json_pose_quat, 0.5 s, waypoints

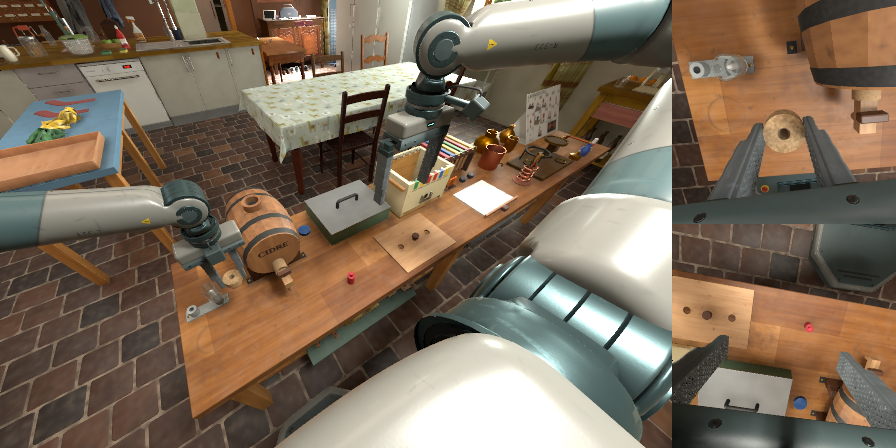R 385 -404 409, 0 0 -100, 0 100 0, 128. L 531 14 194, 0 0 -100, 2 -100 0, 45. Base. Camera 122 -46 728, 57 -38 -73, -55 -83 0
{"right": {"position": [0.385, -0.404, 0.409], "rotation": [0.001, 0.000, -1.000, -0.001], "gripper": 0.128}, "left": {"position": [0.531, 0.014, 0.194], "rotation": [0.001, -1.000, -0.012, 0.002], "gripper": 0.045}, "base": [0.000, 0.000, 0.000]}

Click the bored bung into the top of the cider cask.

{"left": {"position": [0.650, -0.078, 0.322], "rotation": [-0.002, -1.000, 0.007, 0.000], "gripper": 0.035}}
